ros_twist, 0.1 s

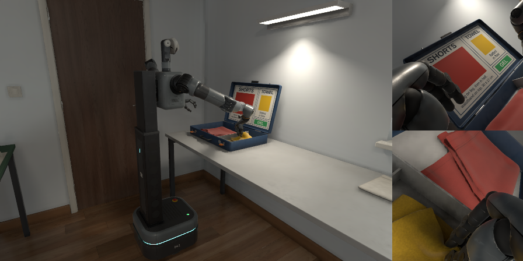R 589 -184 60, -1 -19 -98, 2 98 -19, 4, tips 17 32 124, 24 51 125, 6 54 126, -13 49 121. L 439 310 215, 51 -40 -76, -60 47 -65, 40, tips 16 -18 124, 26 -75 125, 6 -75 125, -15 -76 121. Base. Camera -612 -1503 561, 50 83 -26, 86 -51 0

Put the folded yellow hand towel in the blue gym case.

right_twist: {linear: {x: -0.006, y: 0.026, z: -0.004}, angular: {x: -0.06, y: -0.01, z: 0.12}}
right_gripper: {position: 0.000}
right_thumb: {thumb_x: 0.000, thumb_y: 0.000, thumb_z: 0.000}
right_index: {index_x: 0.000, index_y: 0.000, index_z: 0.000}
right_middle: {middle_x: 0.000, middle_y: 0.000, middle_z: 0.000}
right_ring: {ring_x: 0.000, ring_y: 0.000, ring_z: 0.000}
left_twist: {linear: {x: 0.000, y: 0.000, z: 0.000}, angular: {x: 0.00, y: 0.00, z: 0.00}}
left_gripper: {position: 0.041}
left_thumb: {thumb_x: 0.000, thumb_y: 0.000, thumb_z: 0.000}
left_index: {index_x: 0.000, index_y: 0.000, index_z: 0.000}
left_middle: {middle_x: 0.000, middle_y: 0.000, middle_z: 0.000}
left_ring: {ring_x: 0.000, ring_y: 0.000, ring_z: 0.000}
cmd_vel: {linear: {x: 0.000, y: 0.000}, angular: {z: 0.00}}
